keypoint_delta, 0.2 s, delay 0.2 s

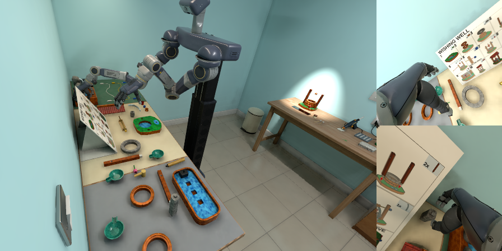R -659 662 1168, 1 100 0, -88 1 -47, 43, tips 15 18 124, 24 76 125, 6 76 125, -10 40 66, -21 39 60. L -245 461 845, 0 100 0, 86 0 51, 96, tips 15 12 123, 21 -106 124, 4 -106 125, -13 -107 122, -28 -104 102. Base. Camera 789, 8 55 83, 99 -14 0

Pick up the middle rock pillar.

R501506500496501498503500502t500500500i500500500m500500499r500500500l500500500 L500500500499500500499500500 B500500500
